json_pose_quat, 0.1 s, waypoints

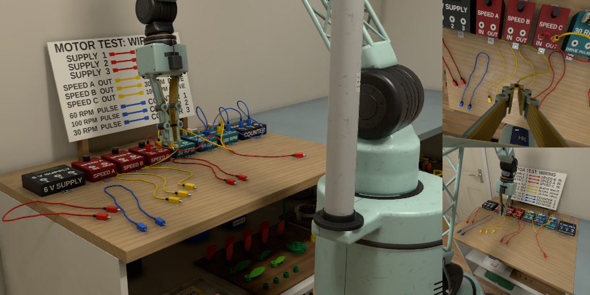R 597 95 127, -21 8 -97, 6 -99 -9, 12. Camera -522 988 489, 69 -67 -27, -70 -71 -2
{"arm": {"position": [0.597, 0.095, 0.127], "rotation": [0.043, -0.993, -0.034, 0.105], "gripper": 0.012}}

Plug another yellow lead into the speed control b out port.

{"arm": {"position": [0.633, 0.100, 0.137], "rotation": [0.051, -0.998, -0.020, -0.021], "gripper": 0.000}}
